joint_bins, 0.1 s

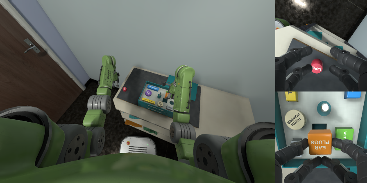R joints 4 -20 69 69 105 165 117, 462 -225 171, 1 0 -100, 96 -28 1, 34, tips 19 -26 146, 18 24 146, -18 6 145, -18 -5 145. L joints 4 11 57 33 136 125 -38, 586 236 115, 0 0 -100, 99 17 0, 30, tips 18 23 146, 18 -23 146, -18 -24 147, -18 23 146. Torso joints 760. Base. Camera 101 5 792, 52 4 -85, 7 -100 0

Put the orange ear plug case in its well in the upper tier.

128 131 116 135 132 124 133 39 128 128 128 128 128 128 128 128 128 128 128 128 128 128 128 128 128 128 128 60 128 128 128 128 128 128 128 128 128 128 128 128 128 128 128 128
